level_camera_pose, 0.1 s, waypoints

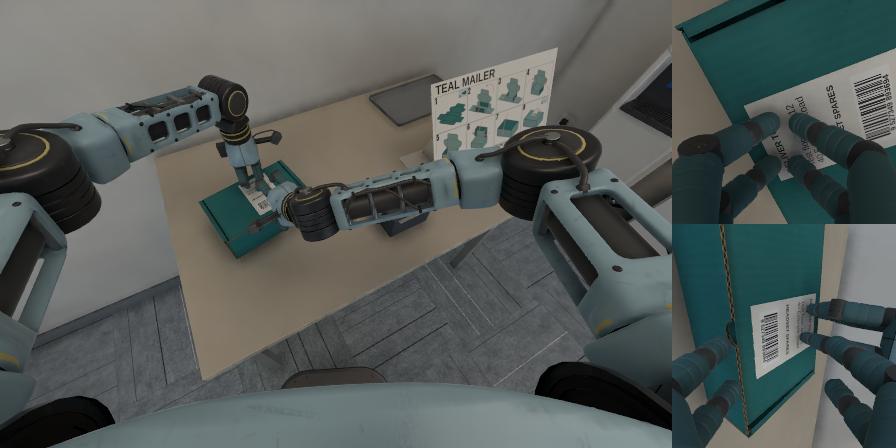R -140 479 380, -49 61 62, -38 -79 48, 66, tips 19 -45 131, 19 37 131, -19 40 131, -19 -41 131. L -210 509 468, -1 100 1, 29 1 -96, 5, tips 18 11 131, 19 -11 131, -19 -9 131, -19 11 131. Base. Head -3 57. Camera 609, 0 84 55, 100 0 0
R465620345451561562462421548066t500500500i500500500m500500500r500500500 L447627367499600501529501404005t500500500i500500500m500500500r500500500 B500500500 E500500

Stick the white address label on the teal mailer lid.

R466620345451562562462421548072t500501500i500507500m500504500r500497500 L447629367500600500528500404010i500495502m500492503 E497500
